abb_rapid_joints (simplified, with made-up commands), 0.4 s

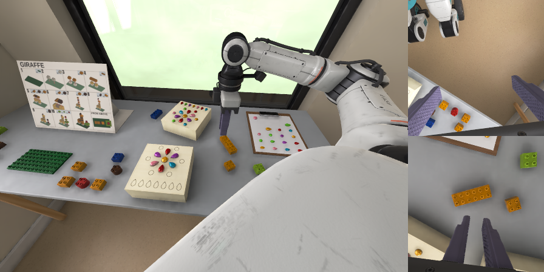R joints 84 71 -72 117 94 -101 -7, 388 -331 116, 1 0 -100, -79 61 0, 23. L joints 133 61 -94 110 -58 113 -125, 344 289 299, 0 0 -100, 0 100 0, 128. Torso joints 233. Base. Head -37 46. Camera 134 -49 464, 55 -42 -72, -61 -80 0
T_ROB_R: MoveAbsJ [83.8,71.3,-71.7,117.2,93.7,-101.4,-6.6], v10, fine, tool0;
T_ROB_R: g_MoveTo 22.9;
T_ROB_L: MoveAbsJ [132.6,61.1,-94.2,110.0,-57.7,113.0,-125.1], v10, fine, tool0;
T_ROB_L: g_MoveTo 128.0;
Set_torso [233.5];
Set_base [0.0,0.0,0.0];
Set_head [-37.3,45.9];

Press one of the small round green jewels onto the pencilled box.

T_ROB_R: MoveAbsJ [78.4,89.5,-71.4,115.1,92.8,-96.4,-49.9], v300, fine, tool0;
T_ROB_L: MoveAbsJ [132.2,61.4,-94.4,110.7,-58.0,112.5,-125.0], v10, fine, tool0;
Set_torso [237.6];
Set_head [-37.2,45.9];
